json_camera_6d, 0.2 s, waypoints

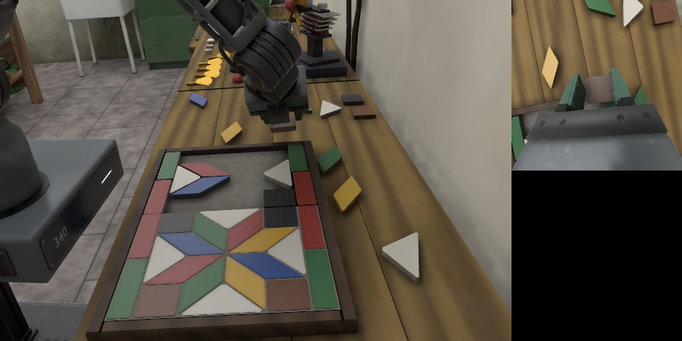R 45 -106 774, 16 25 96, 99 -10 -14, 44. Camera 365, -6 -86 -50
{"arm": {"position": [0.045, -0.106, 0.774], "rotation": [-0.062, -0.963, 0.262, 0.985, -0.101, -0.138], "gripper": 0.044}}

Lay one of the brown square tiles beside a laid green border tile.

{"arm": {"position": [0.030, -0.078, 0.751], "rotation": [-0.106, -0.958, 0.267, 0.986, -0.137, -0.098], "gripper": 0.038}}
